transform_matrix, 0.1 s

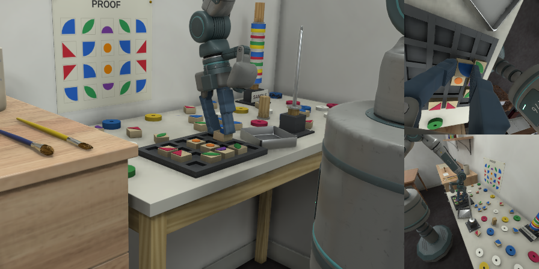R 489 -177 63, -29 4 -96, -95 13 29, 31. Base. Camera -76 704 348, 56 -78 -28, -80 -60 4
matrix: -0.135 -0.948 -0.289 0.489 -0.991 0.129 0.039 -0.177 0.000 0.292 -0.957 0.063; gripper: 0.031
base: 0.000 0.000 0.000

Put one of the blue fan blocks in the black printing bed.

matrix: -0.144 -0.946 -0.290 0.489 -0.990 0.137 0.043 -0.177 -0.001 0.293 -0.956 0.047; gripper: 0.000
